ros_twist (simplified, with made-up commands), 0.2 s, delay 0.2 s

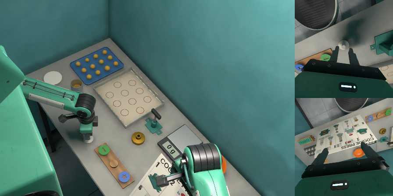R 459 -200 397, 0 0 -100, 0 100 0, 110. L 352 284 55, 0 0 -100, 41 91 0, 32. Base. Camera 131 -398 1281, 35 48 -80, 87 -48 9

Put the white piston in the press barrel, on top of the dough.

right_twist: {linear: {x: 0.000, y: 0.000, z: 0.000}, angular: {x: 0.00, y: 0.00, z: 0.00}}
right_gripper: {position: 0.110}
left_twist: {linear: {x: 0.001, y: 0.003, z: -0.050}, angular: {x: 0.00, y: 0.00, z: 0.00}}
left_gripper: {position: 0.032}
cmd_vel: {linear: {x: 0.000, y: 0.000}, angular: {z: 0.00}}
